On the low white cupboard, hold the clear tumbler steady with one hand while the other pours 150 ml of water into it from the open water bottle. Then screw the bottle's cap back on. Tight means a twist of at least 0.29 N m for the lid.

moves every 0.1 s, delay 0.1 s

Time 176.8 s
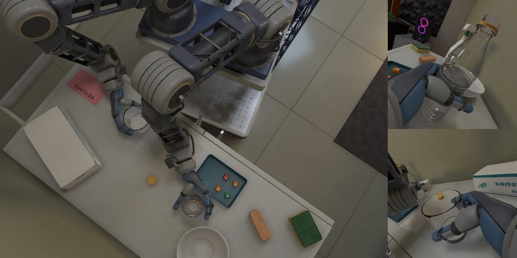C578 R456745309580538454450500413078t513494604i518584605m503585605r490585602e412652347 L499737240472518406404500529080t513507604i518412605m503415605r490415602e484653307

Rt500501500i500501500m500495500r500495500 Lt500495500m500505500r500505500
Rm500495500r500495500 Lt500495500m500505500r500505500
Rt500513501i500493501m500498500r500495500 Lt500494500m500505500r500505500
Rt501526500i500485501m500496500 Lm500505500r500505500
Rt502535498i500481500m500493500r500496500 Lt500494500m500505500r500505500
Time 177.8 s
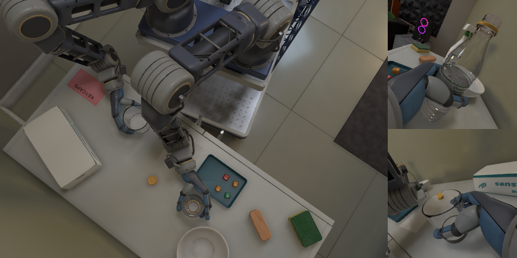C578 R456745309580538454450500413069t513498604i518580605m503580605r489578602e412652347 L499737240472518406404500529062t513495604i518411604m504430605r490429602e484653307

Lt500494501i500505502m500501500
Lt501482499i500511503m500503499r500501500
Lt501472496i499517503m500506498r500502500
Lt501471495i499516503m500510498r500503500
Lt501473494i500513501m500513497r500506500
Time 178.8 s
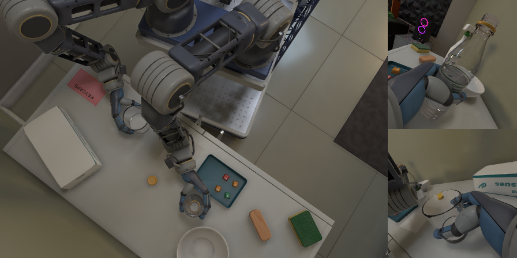C578 R456745309580538454450500413069t513498604i517580605m503580605r489578602e412652347 L499737240472518406404500529043t513485604i517427607m503433605r489431602e484653307

L497481507498504496500
L493478513497507492500
L491480517496510489500
L491486518495511487500
L490492518495512487500
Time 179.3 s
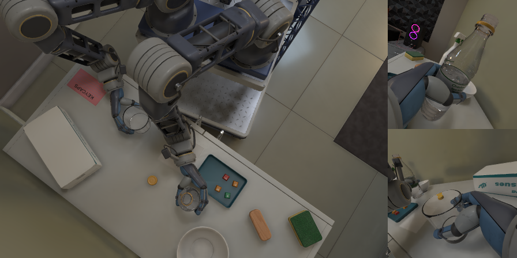C578 R456745309580538454450500413069t513498604i517580605m503580605r489578602e412652347 L495729245464518408408512538042t513485604i517427607m503433605r490430602e483648313

L491495517496512487500
L492497517496512486500
L492499516495512486500
L491500516495511487500
Rt500532498i500483501r501494501 L491500516495511487500t500479495r500506499
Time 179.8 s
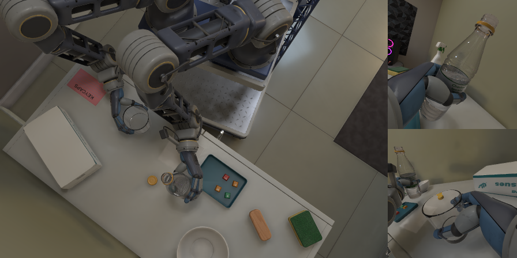C578 R456745309580538454450500413069t513498604i517580605m503580605r489578602e412652347 L489727254449522417426538555042t513485604i517427607m503433605r490431602e476652318

L491501516496512487500
L492501516496512487500
L492502516495512487500
L491503516495512487500
L491503515495511487500
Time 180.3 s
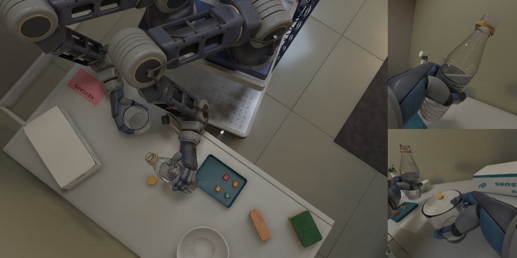C578 R456745309580538454450500413069t512498604i518580605m503580605r490578602e412652347 L484729263438530428452558565042t513485604i517427607m503434605r489431602e470660324

L492503515495511487500
L492504515496512487500e486518520
Rr501495500 L492504514496512487500t499479495i501503500r501505500e483523528
L492504514495511487500e484526530
L493505513495511486500e487528529
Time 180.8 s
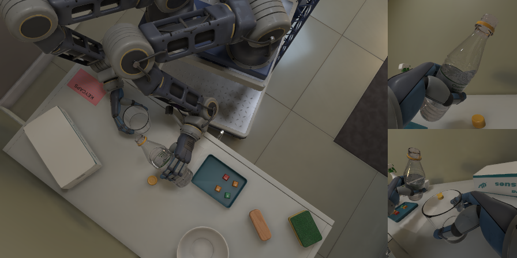C578 R456745309580538454450500413069t512498604i518580605m503580605r490578602e412652347 L478732271431541440484572567042t513485604i517427607m503434605r489431602e462670333

L494505512496512486500e490525524
L494505511496512487500
L495504509495511488500
L496504508495510488500
L497504506496509489500
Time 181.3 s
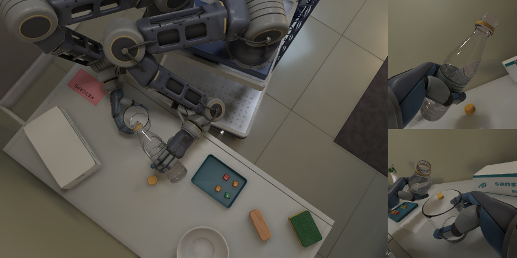C578 R456745309580538454450500413069t512498604i518580605m503580605r490579602e412652347 L474736277431554451517577561042t513485604i517427607m503433605r490430602e457682344

L498503504498507492500
L499501503498505494500
L500500502498503496500
L500499501499502498500t498479496r500506499
hold
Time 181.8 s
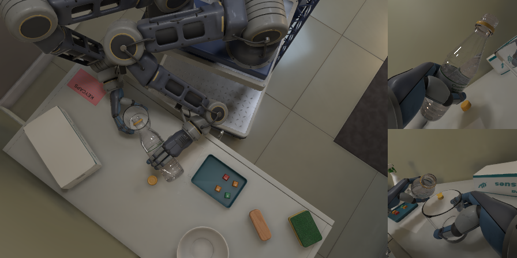C578 R456745309580538454450500413069t512498604i518580605m503580605r490579602e412652347 L473738279434561456535576554042t513485604i517427607m503433605r490430602e456687347

L501499501
hold
hold
hold
L501497501499500499500
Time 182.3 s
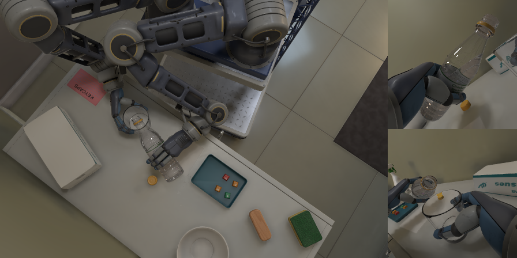C578 R456745309580538454450500413069t512498604i518580605m503580605r490579602e412652347 L472738279434562457536576554043t512485604i517427607m503433605r489431602e457688347

L501495501497500498500
L502493500494500496500
L502492499492500495500
L502491499491500494500t503474493i500511500m501513498r501504500
L503491499491500494500
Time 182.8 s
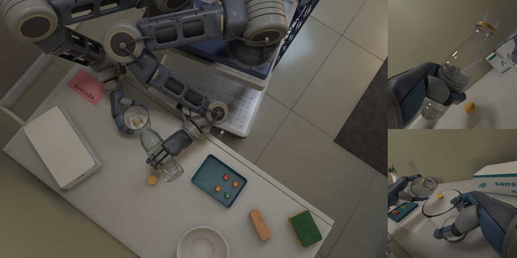C578 R456745309580538454450500413069t512498604i518580605m503580605r490579602e412652347 L473737279437562453540578549043t512485604i517427607m503433605r489431602e456688349

L502492500493501495500e500507507
L501494500495500497500
L501496500496500498500t501473493i500509499m500513497
L501497500497500498500
L501497501498500498500t501472492i500510499m500514497
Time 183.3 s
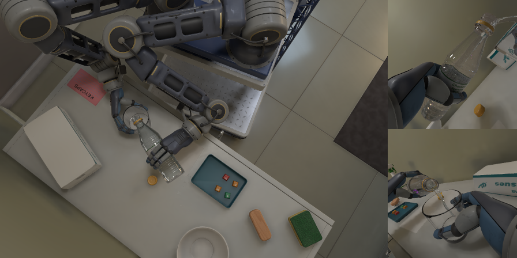C578 R456745309580538454450500413069t512498604i518580605m503580605r490579602e412652347 L473733278442560445547580538040t514485604i517430606m504434606r490431602e456690352

L502496501498500499500t501471492i500510499m500516497
L502496500498500499500
L501496500498500499500
Rt501531498m501492500r499495500 L500496501498500498500t501470491i500510499m500516496
L501496501498500498500
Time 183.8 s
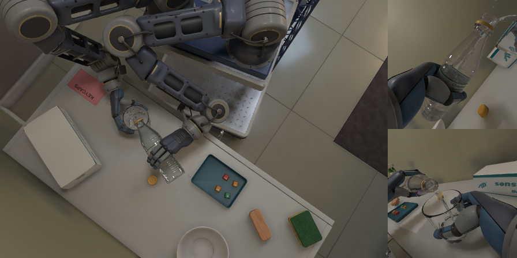C578 R456745309580538454450500413069t512498604i518580605m503580605r490579602e412652347 L474732278444559443549580535038t514484604i517433605m503435606r490431602e456691353

L501496501498500499500
L501496501497500499500
L501496501
L501496501499500499500e501495497
Rr501494501 Le500493497
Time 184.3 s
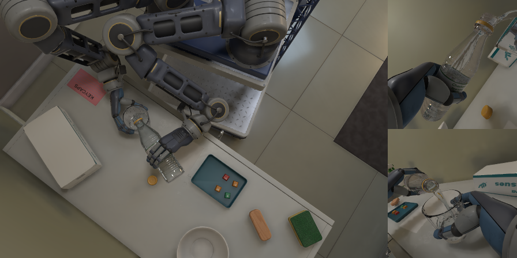C578 R456745309580538454450500413069t512498604i518580605m504580605r489578602e412652347 L474731278445559440551580531037t514484604i517433605m503435606r490431602e455691355

hold
hold
hold
hold
Rt501531498r500495500
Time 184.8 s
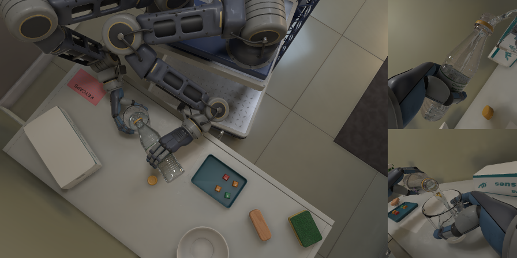C578 R456745309580538454450500413069t513498604i518580605m504580605r489578602e412652347 L474730278446559440552580531037t514484604i517433605m503435606r490431602e455689354

L501499501
hold
hold
hold
hold
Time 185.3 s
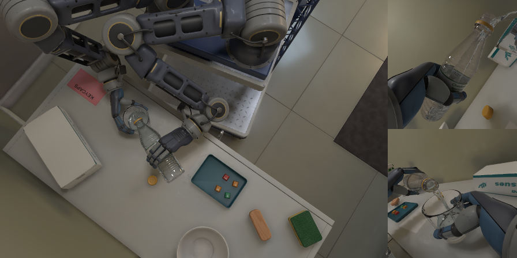C578 R456745309580538454450500413069t513498604i518580605m504580605r489578602e412652347 L474730278446559440552580531037t514484604i517433605m503435606r490431602e455689354

hold
hold
hold
hold
hold
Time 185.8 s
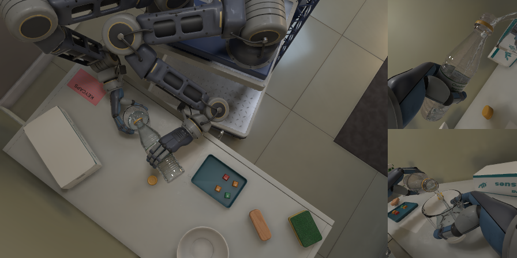C578 R456745309580538454450500413069t513498604i518580605m504580605r489578602e412652347 L474730278446559440552580531037t514484604i517433605m503435606r490431602e455689354

hold
hold
hold
hold
hold
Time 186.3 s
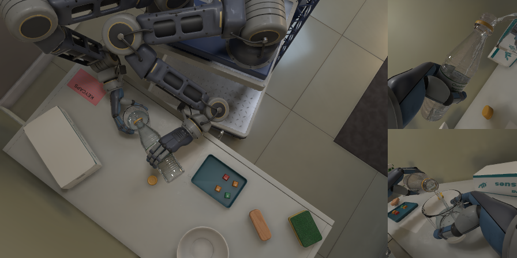C578 R456745309580538454450500413069t513498604i518580605m504580605r489578602e412652347 L474730278446559440552580531037t514484604i517433605m503435606r490431602e455689354

hold
hold
hold
hold
hold
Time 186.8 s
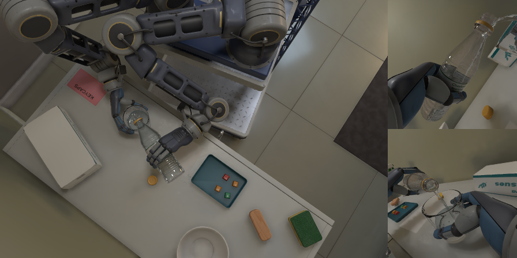C578 R456745309580538454450500413069t513498604i518580605m504580605r489578602e412652347 L474730278446559440552580531037t514484604i517433605m503435606r490431602e455689354

hold
hold
hold
hold
hold
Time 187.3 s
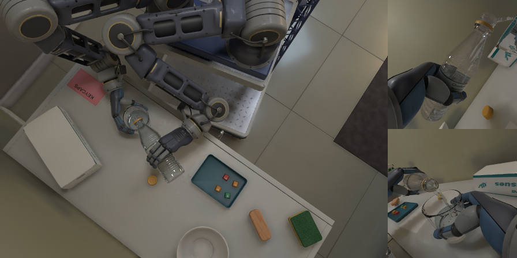C578 R456745309580538454450500413069t513498604i518580605m504580605r489578602e412652347 L474730278446559440552580531037t514484604i517433605m503435606r490431602e455689354

hold
hold
hold
hold
hold
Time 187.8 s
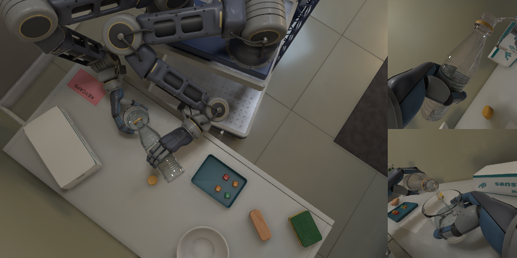C578 R456745309580538454450500413069t513498604i518580605m504580605r489578602e412652347 L474730278446559440552580531037t514484604i517433605m503435606r490431602e455689354

hold
hold
hold
Rm499492500r501494500
hold
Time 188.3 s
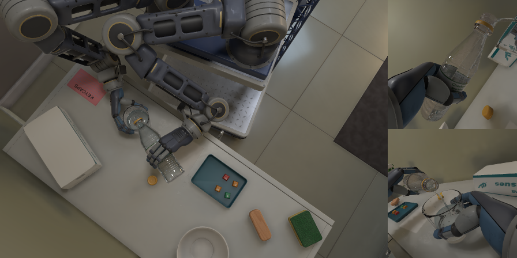C578 R456745309580538454450500413069t513498604i518580605m504580605r489578602e412652347 L474730278446559440552580531037t514484604i517433605m503435606r490431602e455689354

L501500501
hold
L501503500503500502500
L501506500506500504500
L500509502510500507500
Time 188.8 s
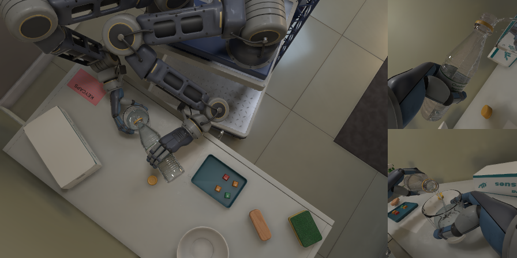C578 R456745309580538454450500413069t513498604i518580605m503580605r490578602e412652347 L474731278445559441551580532037t514484604i517433605m503435606r490431602e456689353

L499510504512500508500
L499508503511500507500
L499505503508500505500
L500502502504500503500
hold
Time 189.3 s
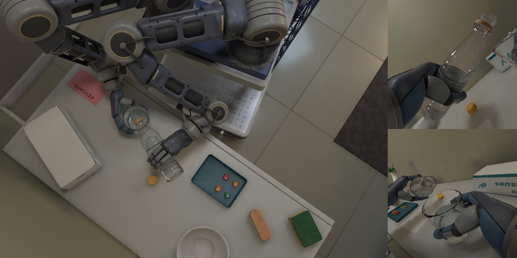C578 R456745309580538454450500413069t513498604i518580605m503580605r490578602e412652347 L473736279438561451541579546037t514484604i517433605m503435606r490431602e456687348

hold
hold
hold
hold
hold
